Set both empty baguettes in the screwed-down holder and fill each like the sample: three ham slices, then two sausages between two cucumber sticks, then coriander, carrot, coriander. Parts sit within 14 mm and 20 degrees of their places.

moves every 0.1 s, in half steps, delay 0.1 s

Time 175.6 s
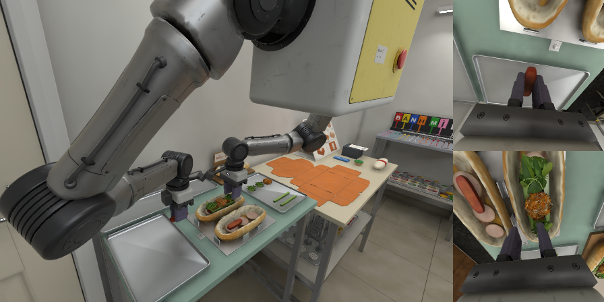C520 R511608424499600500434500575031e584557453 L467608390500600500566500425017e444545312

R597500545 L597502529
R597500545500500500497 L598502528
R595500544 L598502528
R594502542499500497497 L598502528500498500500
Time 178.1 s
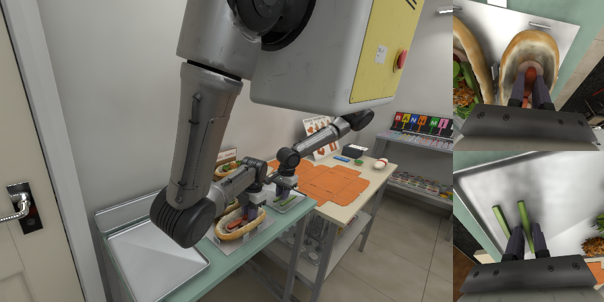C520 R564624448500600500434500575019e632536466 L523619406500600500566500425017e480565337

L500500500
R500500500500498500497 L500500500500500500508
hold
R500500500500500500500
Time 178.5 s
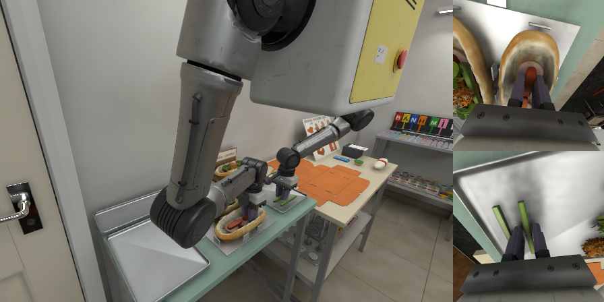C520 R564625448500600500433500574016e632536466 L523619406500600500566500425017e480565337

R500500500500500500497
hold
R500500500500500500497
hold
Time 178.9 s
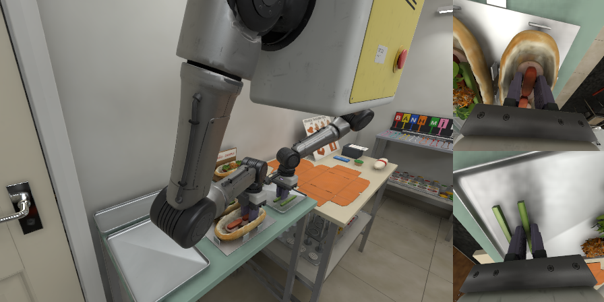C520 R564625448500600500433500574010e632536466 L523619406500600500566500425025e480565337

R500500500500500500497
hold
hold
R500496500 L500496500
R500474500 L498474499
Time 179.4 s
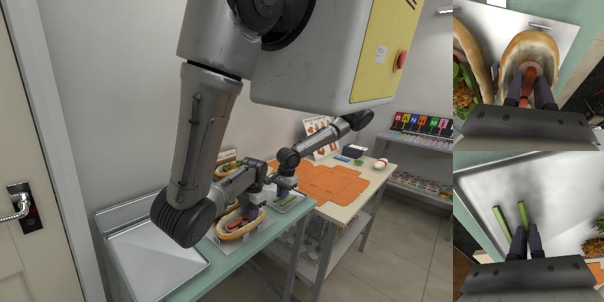C520 R564625448500600500433500574009e632536466 L523619406500600500566500425025e480565337

R498450499 L492452498500498500540
R482432487 L470440484500498500540
R463430468e485500512 L444442468500500500540
R439450446 L419454452500502500540
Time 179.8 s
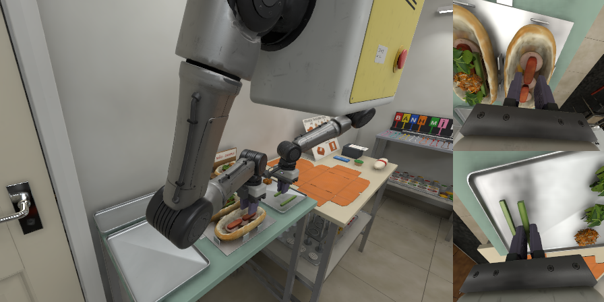C520 R562613447500600500433500574009e632533468 L519608404500600500567500426025e474563333

R425476435 L406464447500500500540
R420492427 L403470445500500500540
R420500427 L404472446500500500540
R421502430 L406472447500500500539
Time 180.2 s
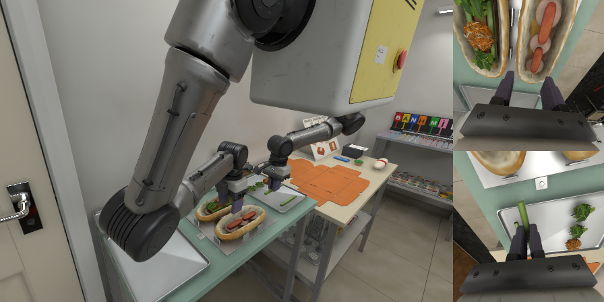C520 R547608433500600500433500574009e618546462 L500600393500600500567500425059e458556319

R419502429 L409472446
R420502427 L409472446
R421502430 L409474449
R423502434 L414474452
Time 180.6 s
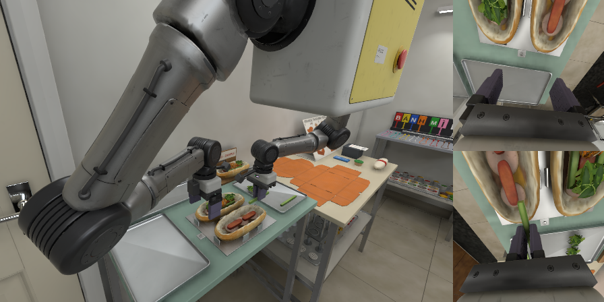C520 R532609419500600500433500574009e605554455 L483595382500600500567500425091e448547308

R430502438 L421476456
R444500446 L436480463
R459500460 L453486473
R477500481500502500500 L475492487
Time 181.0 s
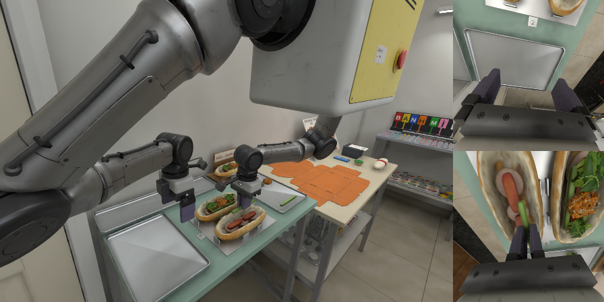C520 R517609406500600500433500574009e589561445 L466590373500600500567500425094e438533297

hold
R502500501500500500500
hold
R500502500
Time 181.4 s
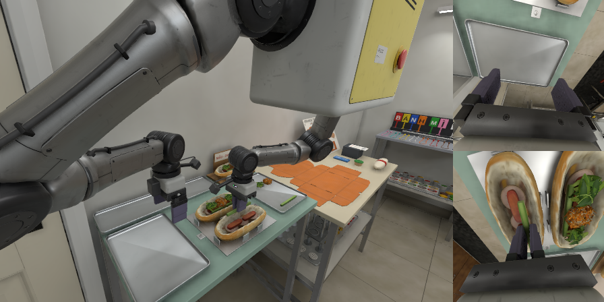C520 R514609403500600500433500575009e586562442 L463589371501600500567500425094e436530295

R500516500
R500530500
R501532498
R501526498
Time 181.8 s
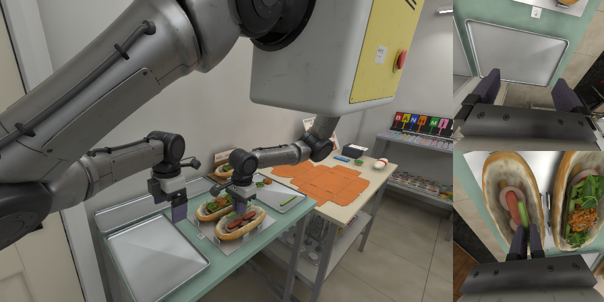C520 R514612403500600500433500575009e586562442 L463589371500600500567500425094e436530295

R500518500
R500512500500500500505
hold
hold
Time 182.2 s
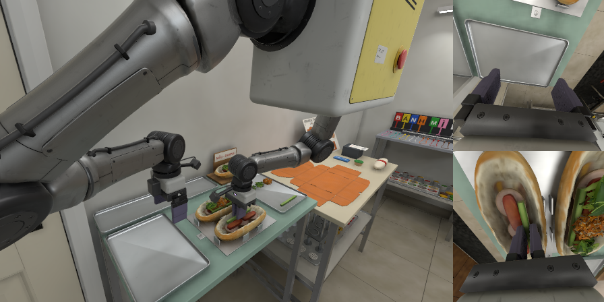C520 R514617403500600500433500575009e586562441 L463589371500600500567500425094e436530295

hold
hold
hold
R502496501
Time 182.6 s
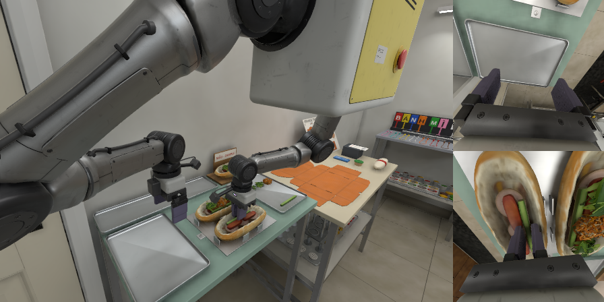C520 R514617403500600500433500575014e586562441 L463589371500600500567500425094e436530295

R502476504
R511456509500500500506
R537456528 L500500500
R568470546
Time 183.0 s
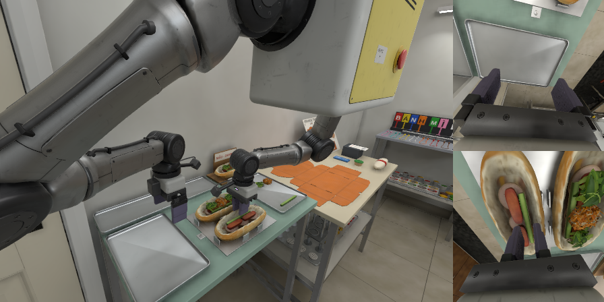C520 R516610405499600500433500575020e587562442 L463589371500600500567500425094e436530295

R586486558
R592496561
R589502562
R587502561
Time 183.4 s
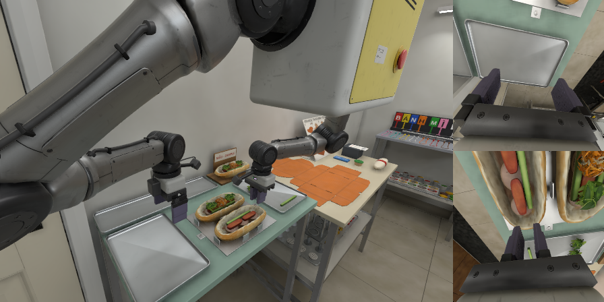C520 R534608417500600500433500575020e604556452 L463589371500600500567500425094e436530295

R584500559
R580500557
R578504553
R576508552
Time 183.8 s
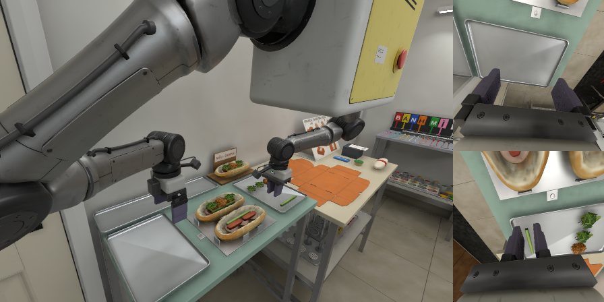C520 R551608429500600500433500575020e622545461 L463589371500600500567500425094e436530295

R571510549e555440529
R564512544
R551512536
R537510523
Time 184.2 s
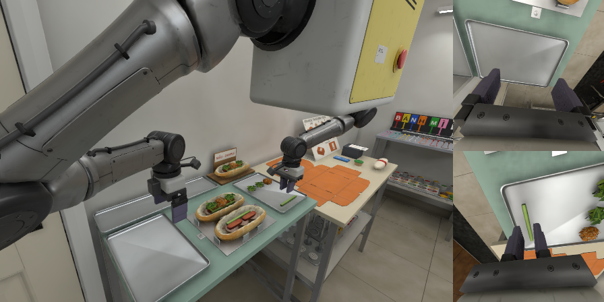C520 R566610440500600500433500575020e635533467 L463589371500600500567500425094e436530295

R519506512
R506502506
hold
hold
R501526498
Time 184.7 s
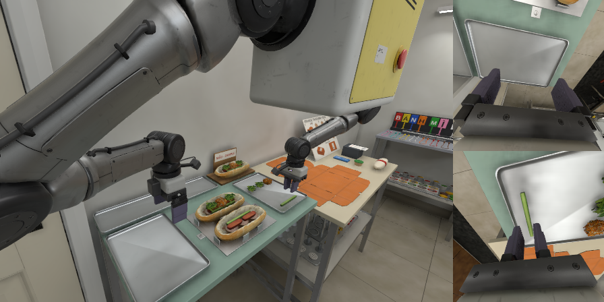C520 R569611442500600500433500575020e638529468 L463589371500600500567500425094e436530295

R503552499
R501560498
R503550499500498500500
R502532501
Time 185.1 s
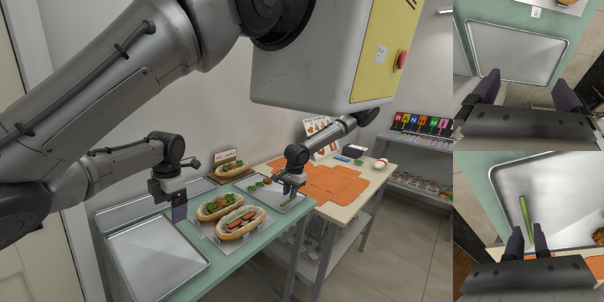C520 R570621442500600500433500575020e636533465 L463589371500600500567500425094e436530295

R502518501
hold
hold
R500500500500500500497
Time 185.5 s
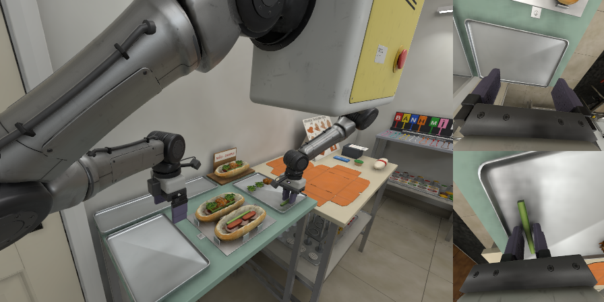C520 R570625442500600500433500574020e635534464 L463589371500600500567500425094e436530295

R500500500
hold
hold
R500500500500500500497
hold
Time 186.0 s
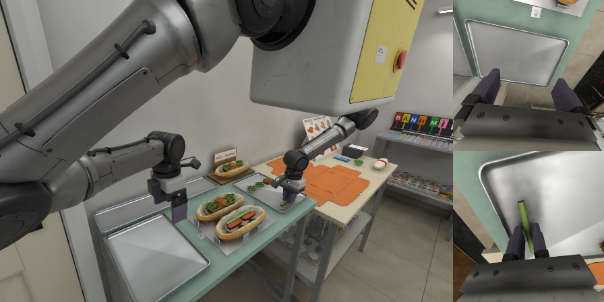C520 R570624442500600500433500574017e635534464 L463589371500600500567500425094e436530295

R500500500500500500497
hold
R500500500500500500497
hold
